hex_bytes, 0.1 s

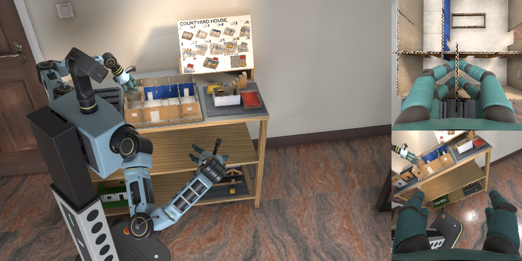R 7 1036 1055, -6 54 84, 94 32 -14, 112, tips 19 -66 131, 19 66 131, -19 66 131, -19 -66 131. L -388 1187 1740, 43 90 8, 12 4 -99, 0, tips 19 7 130, 19 -6 130, -19 -5 131, -19 8 130. Base. Camera 1307, -3 65 76, 100 4 0

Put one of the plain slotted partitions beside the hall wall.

8008008008008008000008008008008008008008008008008008008007F9803820800800800FFF800800800800800800800800800800800800800800800
